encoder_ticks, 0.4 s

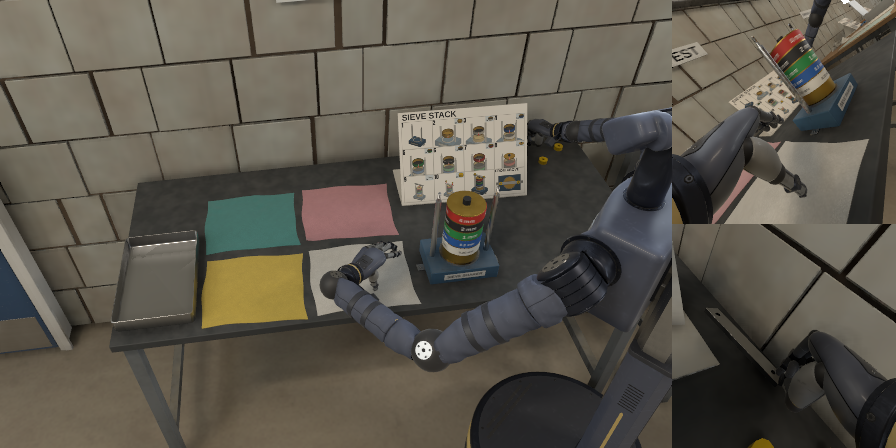R joints 57 68 -92 52 39 11 61, 607 -632 30, 42 -2 -91, 89 -17 42, 0, tips 21 44 80, 17 48 124, 6 43 75, -10 40 66, -22 39 60. L joints 38 36 -29 61 117 -84 -90, 552 205 78, 2 -57 -82, -3 82 -57, 96, tips 15 12 123, 21 -106 124, 4 -106 125, -13 -107 122, -28 -104 102. Torso joints 670. Base. Camera -143 1088 1324, 51 -51 -69, -73 -69 -3
2695,2821,996,2644,2490,2174,2737,0,21,44,80,17,48,124,6,43,75,-10,40,66,-22,39,60,2476,2455,1715,2746,3378,1096,1020,96,15,12,123,21,-106,124,4,-106,125,-13,-107,122,-28,-104,102,670,0,0,2048

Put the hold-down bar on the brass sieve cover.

2679,2784,1003,2597,2494,2187,2734,0,21,44,81,17,48,124,6,43,74,-10,40,66,-22,39,60,2477,2454,1714,2744,3377,1095,1020,96,15,12,123,21,-106,124,4,-106,125,-13,-107,122,-28,-104,102,670,0,0,2048
